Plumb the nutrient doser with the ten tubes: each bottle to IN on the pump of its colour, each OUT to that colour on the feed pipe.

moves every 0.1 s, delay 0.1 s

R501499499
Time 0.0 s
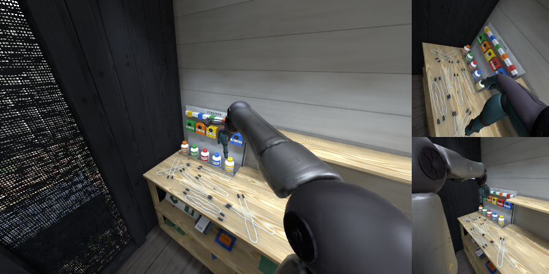C528 R518585382500600500487500599096t515488623i521606624m504606625r487607622l472604602e533536267

B501502499
B503507495
B507513489
B511520484
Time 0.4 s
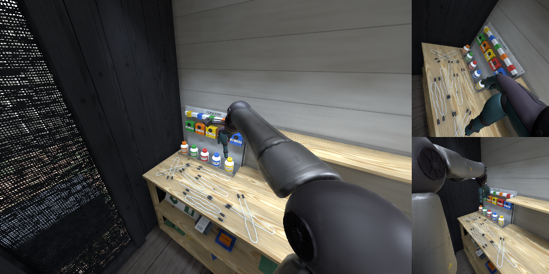C528 R518585382500600500487500599096t515488623i521606624m504606625r487607622l472604602e532536267

B515527479
B518533474
B521538470
B524543466
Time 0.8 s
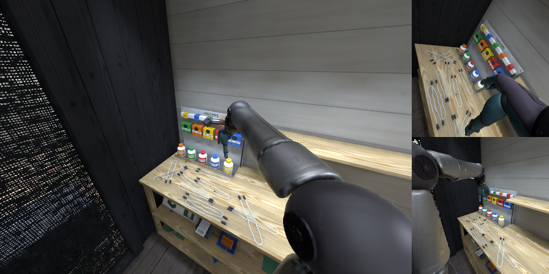C528 R518585382500600500487500599096t515488623i521606624m504606625r487607622l472604602e534536267

B526548462
B529552458
B531555456
B533557454
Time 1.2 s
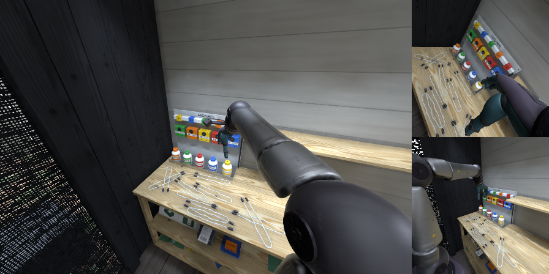C528 R518585382500600500487500599096t515488623i521606624m504606625r487607622l472604602e535536266

B534560452
B535561450
B535562450
B535562450
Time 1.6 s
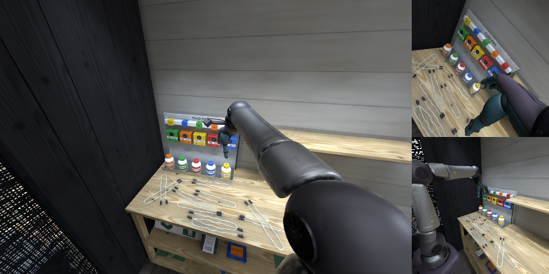C528 R518585382500600500487500599096t515488623i521606624m504606625r487607622l472604602e536536266

B535561451
B534560452
B533558453
B531555455
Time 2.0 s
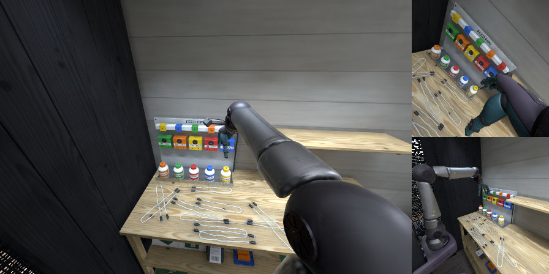C528 R518585382500600500487500599096t515488623i521606624m504606625r487607622l472604602e536536266

B529551459
B527548462
B524543465
B521538469
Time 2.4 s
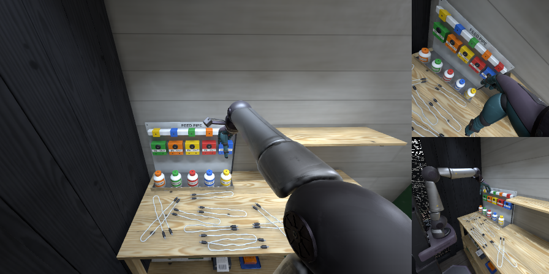C528 R518585382500600500487500599096t515488623i521606624m504606625r487607622l472604602e535536266

B517533474
B514527479
B511521484
B508514489
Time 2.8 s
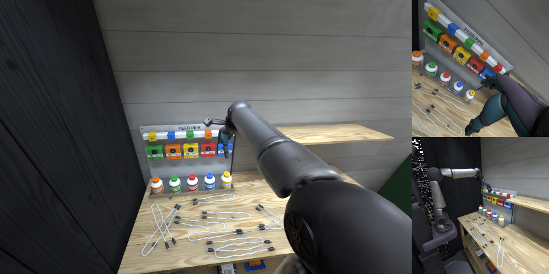C528 R518585382500600500487500599096t515488623i521606624m504606625r487607622l472604602e534536266

R502500499 B504507494
hold
hold
hold
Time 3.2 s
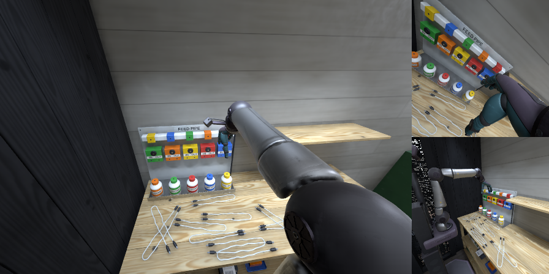C528 R518585382500600500487500599096t515488623i521606624m504606625r487607622l472604602e533536267

hold
hold
hold
hold
hold
